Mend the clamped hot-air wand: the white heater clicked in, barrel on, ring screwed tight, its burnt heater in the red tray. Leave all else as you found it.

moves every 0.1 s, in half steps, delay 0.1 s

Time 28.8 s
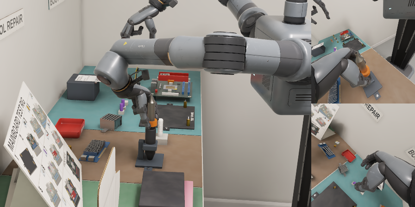C520 R488602687500600500401500486057t517510624i527583625m506584624r487540567e573566755 L500639608535593487465500406045t517484624i526422625m506423625r487460565e539570537

L509500505498614499500e453516596
L507498505497614501500e465510585
L507498503497614501500e479494571
L508498501497614503500e491454569
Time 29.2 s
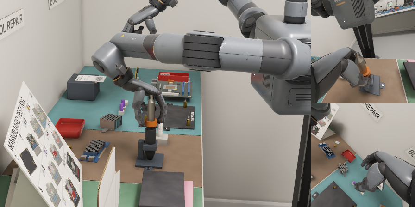C520 R488602687500600500401500486057t517510624i527583625m506584624r487540567e573566755 L500639608513593466406501465045t516484624i526422625m506423625r487460567e529574557

L506498500499614504500e504418568
L505496498499614502500e515410555
L507498494497612501500e523418536
L505498491497612501500e523436507
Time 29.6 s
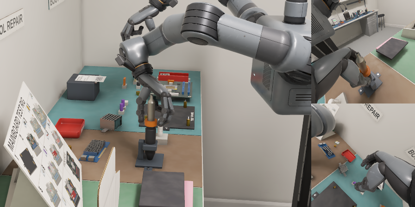C520 R488602687500600500401500486057t517510624i527583625m506584624r487540567e572567755 L501639608482593468413500549045t516484624i526422625m506423625r487460567e529560570

L503498493500612500500e524454477
L503500493500612500500e525462456
L501500492500610500500e530466443
L502498494500592500500
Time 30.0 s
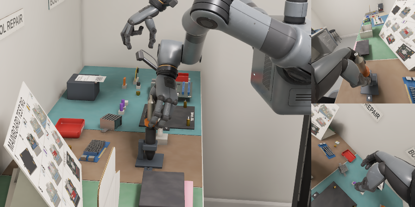C520 R488602687500600500401500486057t517510624i527583625m506584624r487540567e573566755 L500639607464593492479500598045t516484624i526422625m506423625r487460567e534549567

L503500497500570500500
L500500500499538502500
hold
L497500501500500500500
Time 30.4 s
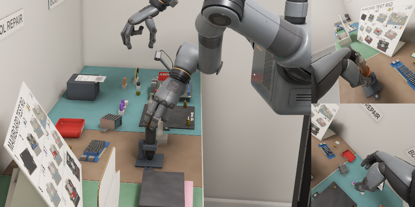C520 R488601687500600500401500486057t517510624i527583625m506584624r487540567e572566755 L501639607463593508522500598045t516484624i526422625m506423625r487460567e540545556

hold
hold
Lt500497500i500503500m500503500
Lt500495500i500505500m500505500
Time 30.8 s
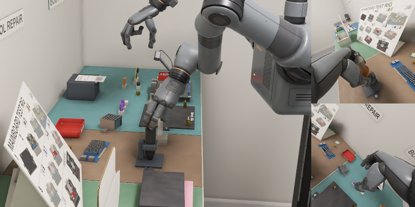C520 R488602687500600500401500486057t517510624i527583625m506584624r487540567e573566755 L501639607464593508522500598045t516484624i526422625m506423625r487460567e540545556

Lt500494500i500505500m500505500
Lt500495500i500505500m500505500
Lt500495500i500505500m500505500
Lt500495500i500505500m500505500
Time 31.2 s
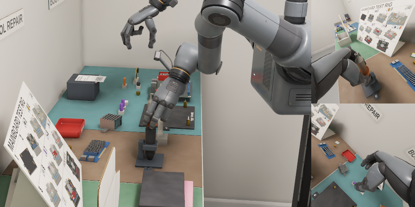C520 R488602687500600500401500486057t517510624i527583625m506584624r487540567e573566755 L501639607464593508521500598033t516479624i526429625m506429625r487460567e540545556

L501500498500498500500t500499500i500501500m500501500
Lt501490498i500504499m500504498r500500499
L500500500500496500500t502481495i499508498m500508497r500500497
L502500501500490500500t503475493i499511497m500511496
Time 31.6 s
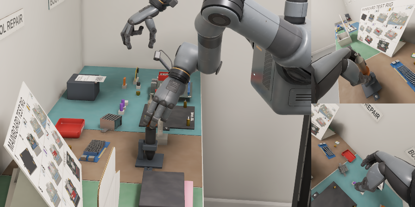C520 R488602687500600500401500486057t517510624i527583625m506584624r487540567e573566755 L501639607463593508520500598031t517478624i526430625m506430625r487460566e540545557

L502498501500476500500t502476493r500500497
L502498501500462500500t502476493i499512497m500512496r500500497
L501500503500442500500r500500497
L501500503500424500500r500500497e477518549
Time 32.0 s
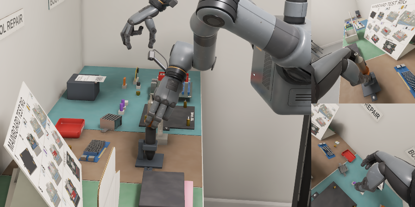C520 R488602687500600500401500486057t517510624i527583625m506584624r487540567e573566755 L500639607463593499498500600029t516476624i525431624m506431624r487459562e537547560

L500498504500408500500t503478494i499510498r500500497
L500500504500398500500t503475493i499511497m500512496e478530541
L499500504502396501500r500499497
L499500504502396501500e485532518
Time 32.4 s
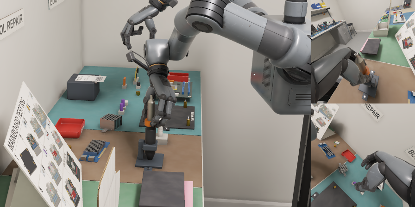C520 R488602687500600500401500486057t517510624i527583625m506584624r487540567e573566755 L500639607472593475433500574029t516476624i525432625m506431624r487459559e532552570

L499500504503394499500
L497500503501394498500r500499499e491526495
L497500501500394500500
L496500500502396501500e501512464
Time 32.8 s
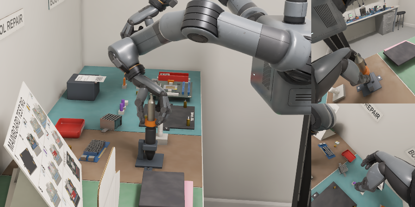C520 R488602687500600500401500486057t517510624i527583625m506584624r487540567e572566755 L500639607499593462400500503029t516476624i525432624m506431624r487458557e529559572

L496500500502396501500e505522436
L496502499500394500500e512542400
L497502497501394498500e527552378
L496502494502394501500e545540376
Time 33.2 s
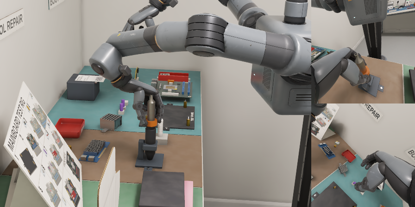C520 R488601687500600500401500486057t517510624i527583625m506584624r487540567e572566755 L500639608526593473428500430029t516477624i525432624m506431624r486458556e531565558

L496502494500394500500e559524385
L497502492500394500500
L497502492499394502500
L498500493501398503500
